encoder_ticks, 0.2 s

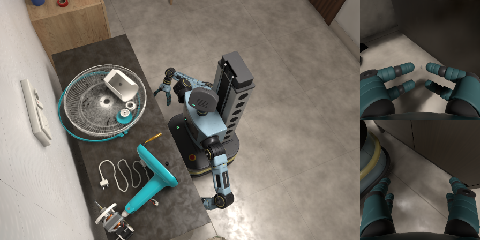R joints -54 -3 65 131 -94 93 -173, 158 -389 214, 49 41 -77, 63 -77 -1, 112, tips 19 -66 131, 19 66 131, -19 66 131, -19 -66 131. L joints 12 66 -65 94 -147 -14 -74, 433 241 83, 64 -58 -50, -67 -74 0, 17, tips 19 17 109, 19 -17 109, -19 -17 109, -19 17 109. Torso joints 55. Camera 596 772 2234, -22 -42 -88, -92 39 4
1438,2009,2788,3538,978,3101,84,112,19,-66,131,19,66,131,-19,66,131,-19,-66,131,2190,2802,1306,3122,376,1885,1203,17,19,17,109,19,-17,109,-19,-17,109,-19,17,109,55

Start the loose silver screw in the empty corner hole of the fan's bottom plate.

1438,2009,2787,3537,978,3100,83,112,19,-66,131,19,66,131,-19,66,131,-19,-66,131,2297,2692,1220,3029,421,1917,1165,17,19,18,109,19,-17,109,-19,-16,109,-19,16,109,55
